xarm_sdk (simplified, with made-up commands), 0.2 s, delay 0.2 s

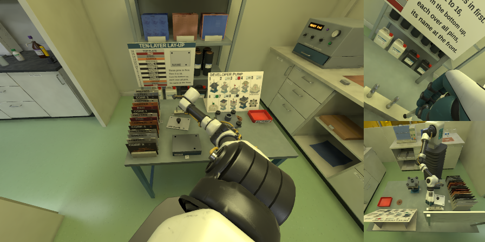R 465 -683 116, 9 -17 -98, 61 -76 19, 0, tips 16 41 124, 21 54 125, 4 56 126, -13 50 122, -27 52 109. Base. Head -52 46. Camera 42 -71 706, 43 -54 -72, -78 -62 0
arm.set_servo_cartesian([464.6, -682.6, 116.3, 168.8, 2.0, 38.3])
arm.set_gripper_position(0)
arm.move_thumb(16.2, 41.1, 124.2)
arm.move_index(20.8, 54.0, 124.5)
arm.move_middle(3.9, 56.5, 125.9)
arm.move_ring(-12.6, 49.9, 121.9)
arm.move_little(-27.5, 52.0, 108.9)
base.move(0.0, 0.0, 0.0)
head.move(-51.7, 45.8)

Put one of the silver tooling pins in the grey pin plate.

arm.set_servo_cartesian([428.7, -597.2, 124.8, 167.4, 5.1, 30.7])
arm.move_thumb(15.2, 50.6, 121.2)
arm.move_index(20.8, 50.0, 123.5)
arm.move_middle(3.9, 49.5, 122.9)
arm.move_ring(-12.5, 50.3, 121.6)
arm.move_little(-27.2, 52.2, 108.8)
base.move(-0.1, -0.1, 0.0)
